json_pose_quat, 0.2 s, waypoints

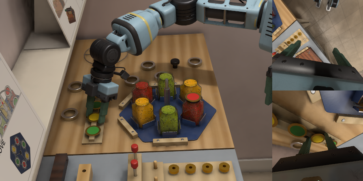R 583 -582 23, 34 3 -94, -11 99 0, 46. L 431 -32 252, 0 0 -100, 0 100 0, 110. Base. Camera 1119 285 805, -52 -64 -57, -74 66 -6
{"right": {"position": [0.583, -0.582, 0.023], "rotation": [0.174, -0.054, 0.983, 0.007], "gripper": 0.046}, "left": {"position": [0.431, -0.032, 0.252], "rotation": [0.001, -0.001, 1.000, -0.001], "gripper": 0.110}, "base": [0.000, 0.000, 0.000]}

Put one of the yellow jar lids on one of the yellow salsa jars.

{"right": {"position": [0.583, -0.582, 0.025], "gripper": 0.042}}
